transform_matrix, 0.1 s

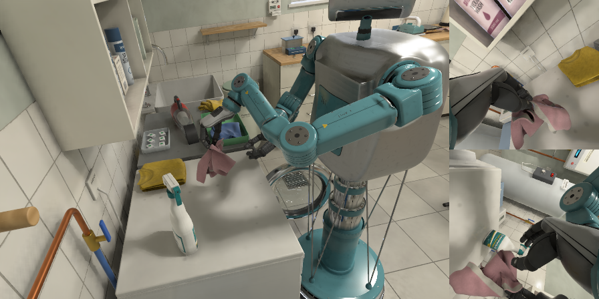R 423 46 1067, 91 -1 -42, 1 100 0, 39, tips 15 20 125, 21 74 125, 4 74 125. L 545 -9 1083, 17 5 -98, -95 -25 -18, 0, tips 12 -39 125, 21 -49 125, 4 -51 125. Base. Camera 584 782 1555, -9 -84 -53, -98 17 -10
right matrix: -0.418 0.011 0.909 0.423 0.008 1.000 -0.008 0.046 -0.909 0.004 -0.418 1.067; gripper: 0.039; thumb: 0.015 0.020 0.125; index: 0.021 0.074 0.125; middle: 0.004 0.074 0.125
left matrix: 0.257 -0.952 0.169 0.545 -0.966 -0.253 0.045 -0.009 0.000 -0.175 -0.985 1.083; gripper: 0.000; thumb: 0.012 -0.039 0.125; index: 0.021 -0.049 0.125; middle: 0.004 -0.051 0.125
base: 0.000 0.000 0.000

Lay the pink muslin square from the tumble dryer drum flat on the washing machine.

right matrix: -0.387 0.002 0.922 0.432 -0.002 1.000 -0.003 0.053 -0.922 -0.003 -0.387 1.067; thumb: 0.016 0.020 0.125
left matrix: 0.257 -0.951 0.171 0.546 -0.966 -0.253 0.044 -0.011 0.001 -0.176 -0.984 1.084; thumb: 0.019 -0.075 0.107; index: 0.019 -0.027 0.114; middle: 0.005 -0.041 0.119
